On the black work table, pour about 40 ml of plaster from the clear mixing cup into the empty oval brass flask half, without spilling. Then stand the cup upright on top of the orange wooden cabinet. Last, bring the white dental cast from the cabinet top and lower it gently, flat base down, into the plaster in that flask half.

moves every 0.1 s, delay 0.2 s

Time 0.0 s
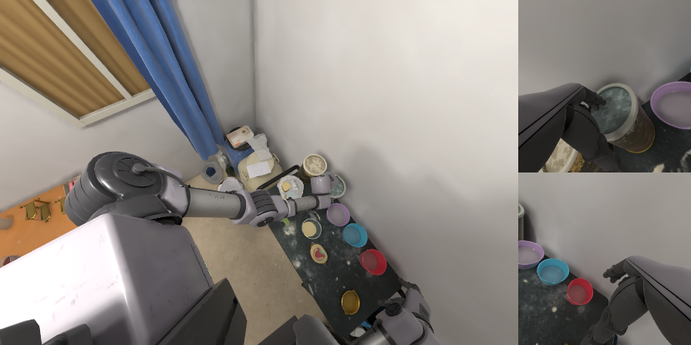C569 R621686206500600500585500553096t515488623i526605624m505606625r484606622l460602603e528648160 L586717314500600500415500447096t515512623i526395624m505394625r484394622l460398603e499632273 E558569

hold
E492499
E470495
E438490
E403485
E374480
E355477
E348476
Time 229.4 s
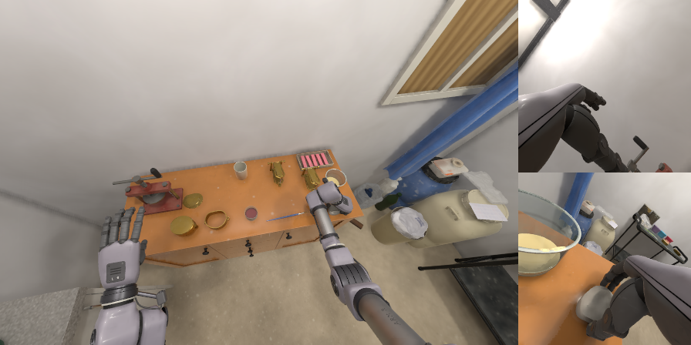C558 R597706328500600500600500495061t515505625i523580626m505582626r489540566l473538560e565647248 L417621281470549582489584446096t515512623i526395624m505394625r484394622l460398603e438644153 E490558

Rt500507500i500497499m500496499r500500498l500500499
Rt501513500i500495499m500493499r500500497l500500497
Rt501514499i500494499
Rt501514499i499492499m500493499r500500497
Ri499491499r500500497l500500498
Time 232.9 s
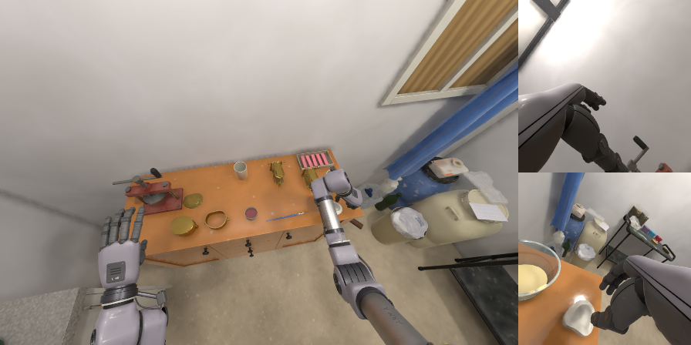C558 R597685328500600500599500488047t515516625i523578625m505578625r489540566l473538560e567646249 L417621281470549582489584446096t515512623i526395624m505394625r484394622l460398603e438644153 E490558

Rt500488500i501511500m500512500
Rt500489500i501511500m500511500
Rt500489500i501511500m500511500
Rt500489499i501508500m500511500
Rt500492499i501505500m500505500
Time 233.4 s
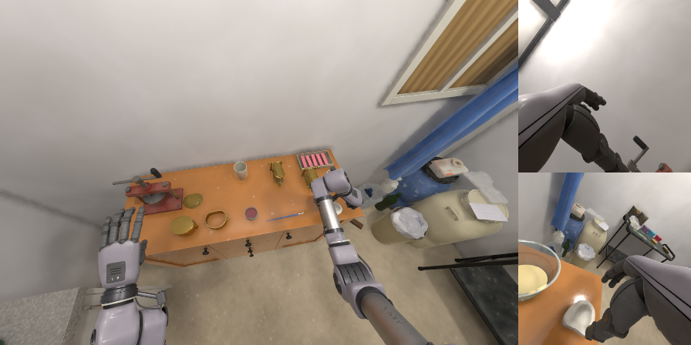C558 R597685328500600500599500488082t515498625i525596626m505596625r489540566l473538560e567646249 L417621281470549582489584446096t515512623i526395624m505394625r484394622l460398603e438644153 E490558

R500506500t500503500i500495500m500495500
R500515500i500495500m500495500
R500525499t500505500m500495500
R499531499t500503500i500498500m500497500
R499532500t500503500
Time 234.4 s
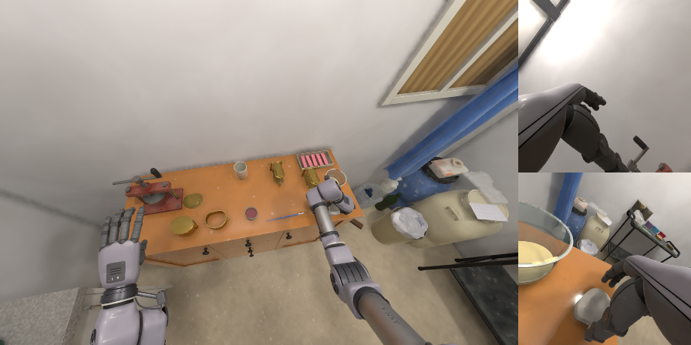C558 R597705327500600500599500488078t515500625i525593626m505593625r489540567l473537559e565646249 L417621280470549582489584446096t515512623i526395624m505394625r484394622l460398603e438644153 E490558

Rt500501500i500499500m500499500
Rt500498499i500502500m500502500r500500501l500500501
Rt500497500i500501500m500499501
Rt500501500i500497500m500496500
Rt500504500m500495500
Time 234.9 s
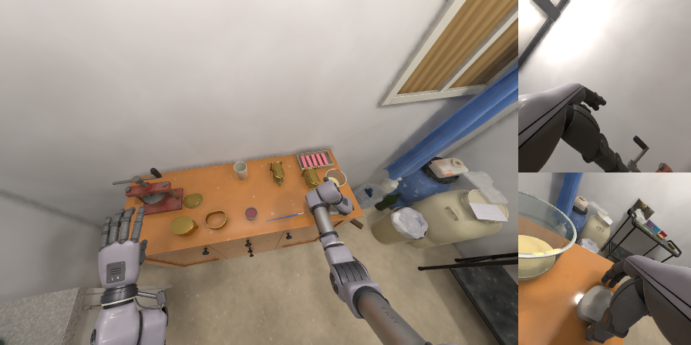C558 R597707327500600500599500488078t515500625i525593626m505593625r489540566l473538560e565646250 L417621281470549582489584446096t515512623i526395624m505394625r484394622l460398603e438644153 E490558

Rt500503500i500496500m500495500
Rt500503500i500496500m500495500
Rt500503500i500496500m500495500
Ri500496500m500495500
Rt500503500i500496500m500495500
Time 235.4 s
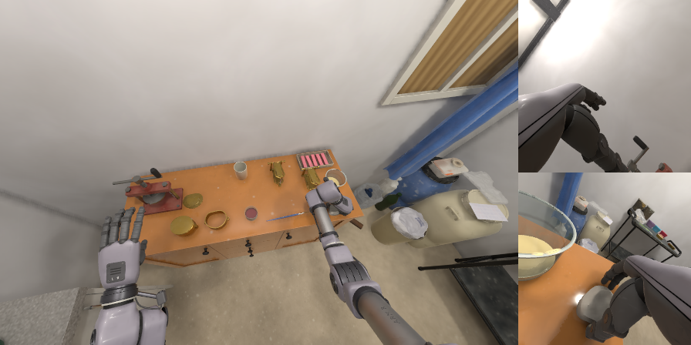C558 R597707327500600500599500488067t515504625i524587626m505585625r489540566l473538560e565646249 L417621281470549582489584446096t515512623i526395624m505394625r484394622l460398603e438644153 E490558

Rt500503500i500496500m500495500
Rt500503500i500495500m500495500
Rt500499500i500495500m500500499
Ri500495500m500501500
Ri500495500
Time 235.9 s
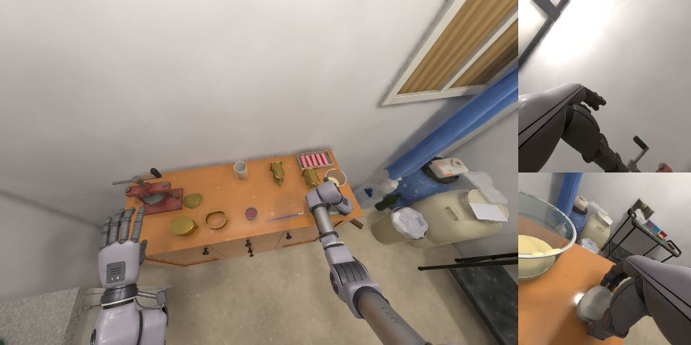C558 R597707327500600500599500488060t515506625i524580626m505581626r489540566l473538560e565646249 L417621281470549582489584446096t515512623i526395624m505394625r484394622l460398603e438644153 E490558

Rt500501500i500499500m500499500
Rt500508500i500498499m500496499r500500498l500500499
Rt501514500i500496500m500493499r500500497l500500497
Rt501516499i500494499m500493499
Rt501515499i499492499m500492499r500500497
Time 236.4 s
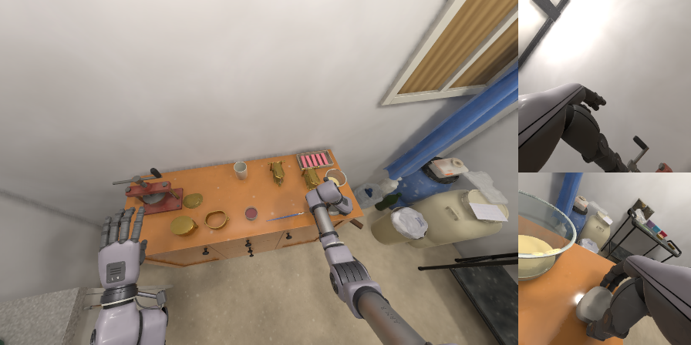C558 R597707327500600500599500488058t515506625i523579625m505580625r489540565l473538559e565646249 L417621281470549582489584446096t515512623i526395624m505394625r484394622l460398603e438644153 E490558

Ri499491499r500500497l500500498
Rl500500498
Rt501515499r500500497l500500498
Ri499493499l500500498
R500494500r500501497l500501498
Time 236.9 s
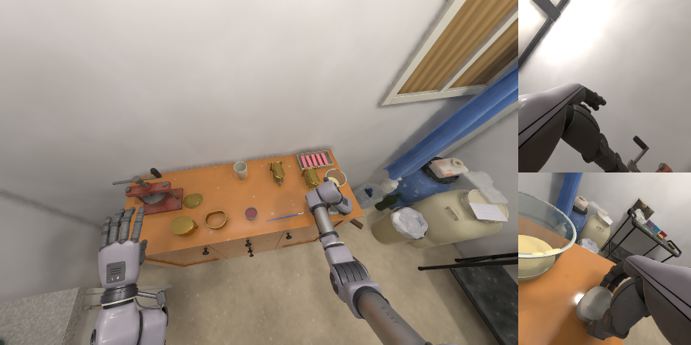C558 R597707327500600500599500488057t515507624i523578625m505579625r489540561l473538555e565646249 L417621281470549582489584446096t515512623i526395624m505394625r484394622l460398603e438644153 E490558

R500485500
R500473501r500501498l500501498
R501464501
R501455501500499500500r500501498l500501498
R501448500500498500500
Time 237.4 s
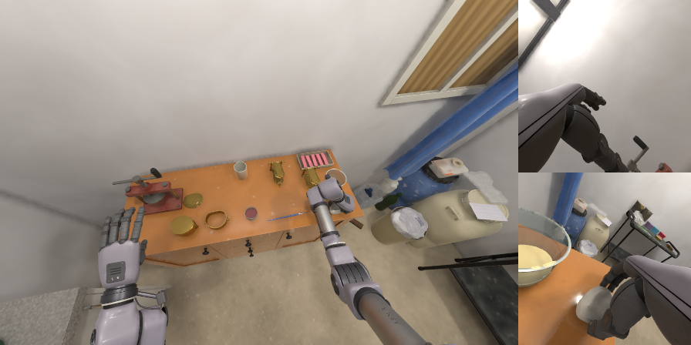C558 R597697327500600500599500488057t515507624i523578625m505579625r488541557l473539552e566647249 L417621281470549582489584446096t515512623i526395624m505394625r484394622l460398603e438644153 E490558

R500448501500494500500
R501453503499489500500
R502467504499484500500
R502481504500481500500
R501492504500480500500
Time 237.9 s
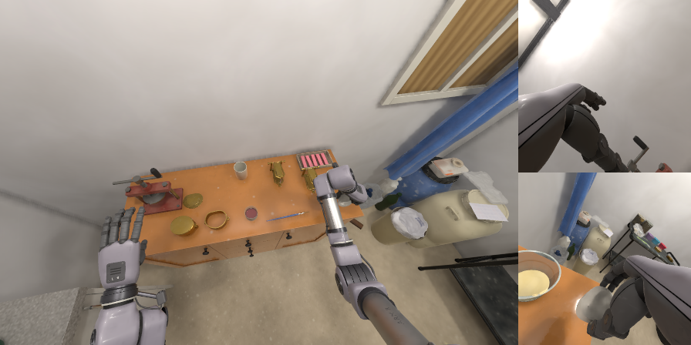C558 R598673329500600500600500503057t515507624i523578625m505579625r488542556l472539551e570646249 L417621281470549582489584446096t515512623i526395624m505394625r484394622l460398603e438644153 E490558

R501495504500480500500
R502494505500480500500
R502494505500480500500
R502495505500480500500
R502495505500480500500
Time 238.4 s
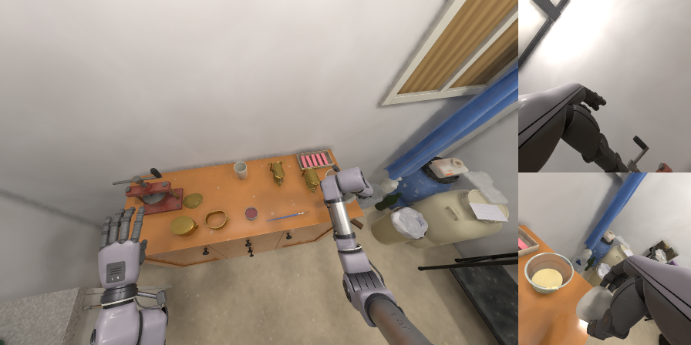C558 R598669331500600500593500538057t515507624i523578625m505579625r488542556l472539551e575647244 L417621280470549582489584446096t515512623i526395624m505394625r484394622l460398603e438644153 E490558

R502495504501481500500
R502494504501480500500
R502494505500480500500
R502494505500480501500
R502494505500480501500
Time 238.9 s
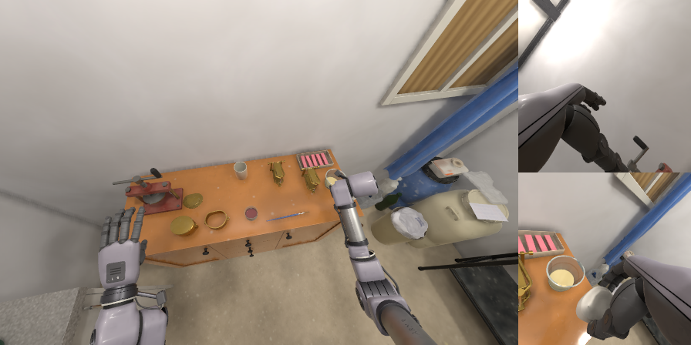C558 R599667333501600500573500568057t515507624i523578625m505579625r488542556l472539551e584647239 L417621280470549582489584446096t515512623i526395624m505394625r484394622l460398603e438644153 E490558

R502495504500480500500
R502495505501480500500
R502495505501480500500
R502494504502481500500
R502494504503480500500
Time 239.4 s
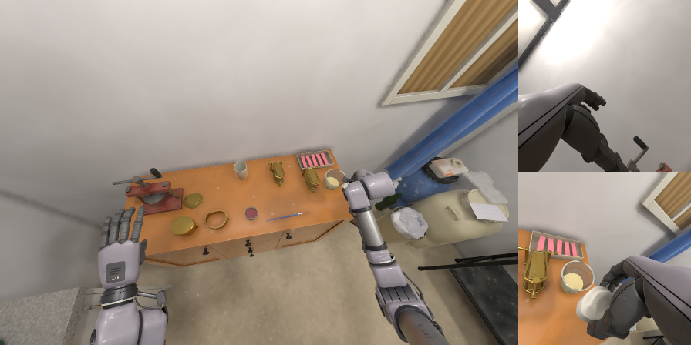C558 R600664336501600500545499589057t515507624i523578625m505579625r488542556l472539551e596643236 L417621281470549582489584446096t515512623i526395624m505394625r484394622l460398603e438644153 E490558

R502494503505481500500
R502495503507482499500
R502495503509482499500
R502496503510483499500
R502495502510484500500
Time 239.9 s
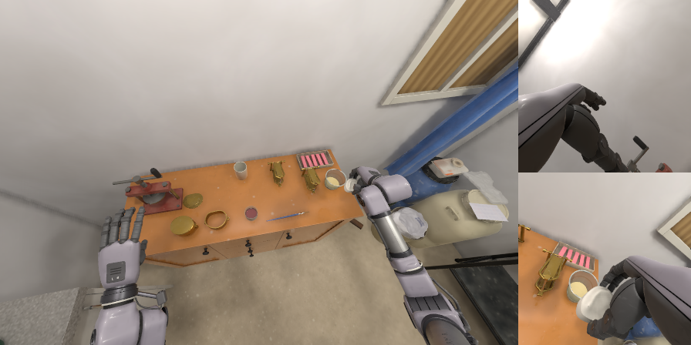C558 R601662338501599510512490599057t515507624i523578625m505579625r488542556l472539551e610636230 L417621281470549582489584446096t515512623i526395624m505394625r484394622l460398603e438644153 E490558

R501496502509484500500
R502497502507487500500
R502498502505492500500
R501498501503495500500
R500499500
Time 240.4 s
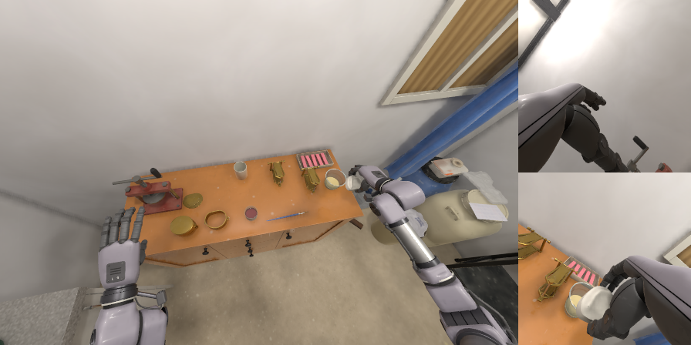C558 R602660339498597524488476596057t515507624i523578625m505579625r488542556l472539551e621627225 L417621281470549582489584446096t515512623i526395624m505394625r484394622l460398603e438644153 E490558

hold
hold
hold
hold
hold
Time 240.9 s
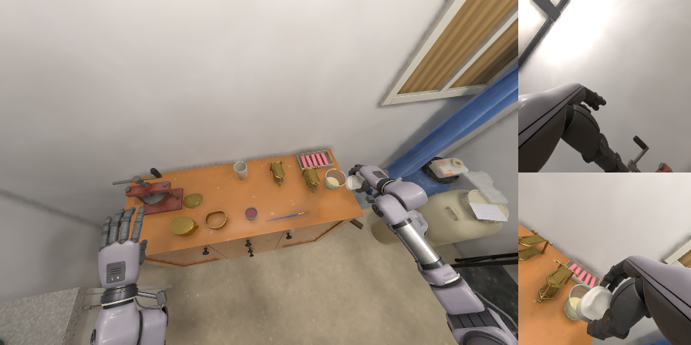C558 R602660339497597525486475596057t515507624i523578625m505579625r488542556l472539551e622626224 L417621281470549582489584446096t515512623i526395624m505394625r484394622l460398603e438644153 E490558

B500497498
B500493496
B500487492
B500482489
B500476486
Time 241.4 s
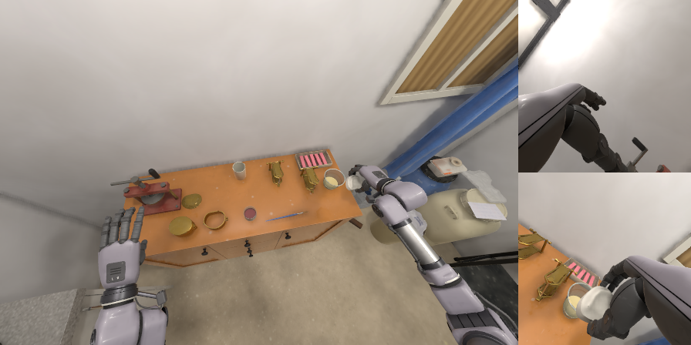C558 R604660339497597525487475596057t515507624i523578625m505579625r488542556l472539551e624627224 L419621281470549582489584446096t515512623i526395624m505394625r484394622l460398603e440644154 E490558

B499472484
B499467480
B499462477
B499458474
B499454472
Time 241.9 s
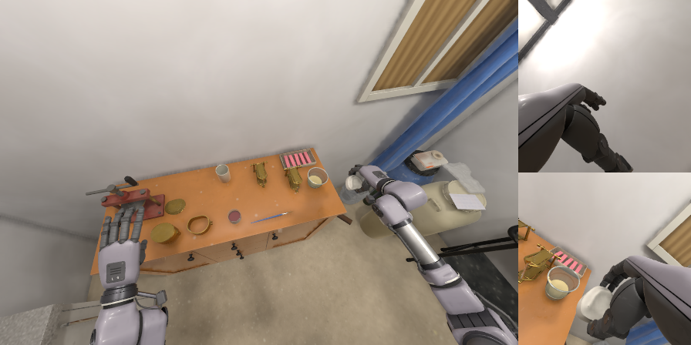C557 R609659338498597525489475596057t515507624i523578625m505579625r488542556l472539551e626625223 L423620286473549583487584447096t515512623i526395624m505394625r484394622l460398603e440643158 E490558

B499449469
B498446468
B498443466
B498439464
B498435461
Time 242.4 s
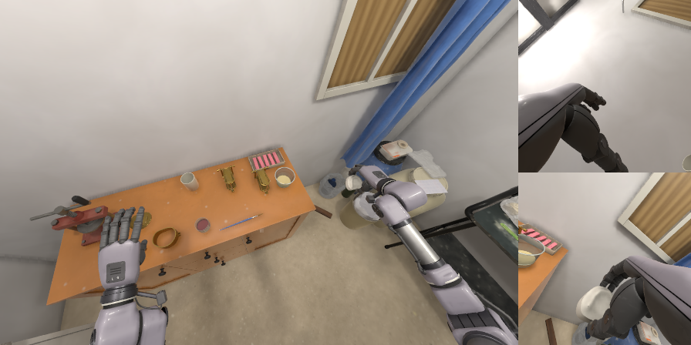C558 R611661339497597525488475596057t515507624i523578625m505579625r488542556l472539551e630628223 L426622283471549583488584447096t515512623i526395624m505394625r484394622l460398603e444645155 E490558

B497432458
B497429457
B497429457
B497425455
B497425454
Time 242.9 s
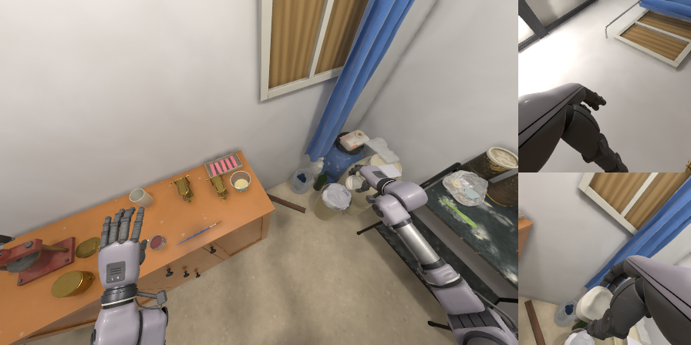C558 R612663339497597525488475596057t515507624i523578625m505579625r488542556l472539551e631630223 L427624284472549583488584447096t515512623i526395624m505394625r484394622l460398603e445647156 E490558

B497423454
B496423454
B496421453
B496422453
B497422453
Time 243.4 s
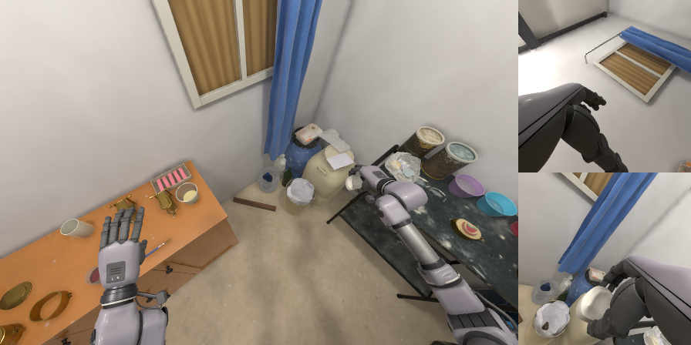C557 R616660340498597525489475596057t515507624i523578625m505579625r488542556l472539551e633627225 L430621286472549583488584447096t515512623i526395624m505394625r484394622l460398603e447644158 E490558

B497422452
B497424453
B496422453
B497426456
B497428457
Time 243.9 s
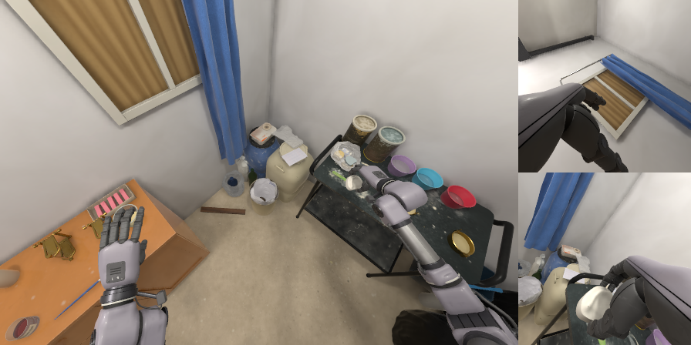C557 R615658339498597525490475596057t515507624i523578625m505579625r488542556l472539551e631625223 L428620287473549583487584447096t515512623i526395624m505394625r484394622l460398603e445642159 E490558

B497429457
B497431459
B497435461
B498438462
B498442464
